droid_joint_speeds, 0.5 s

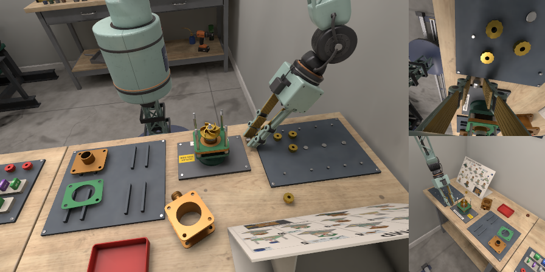R joints 46 58 98 -29 50 -23, 420 -582 22, -51 -2 -86, 3 -100 0, 36. Torso joints 243. Camera 234 -1087 563, 4 70 -71, 99 -12 -7

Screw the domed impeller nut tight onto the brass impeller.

[0.00, 0.00, 0.00, 0.00, 0.00, 0.00, 0.93, 0.000]
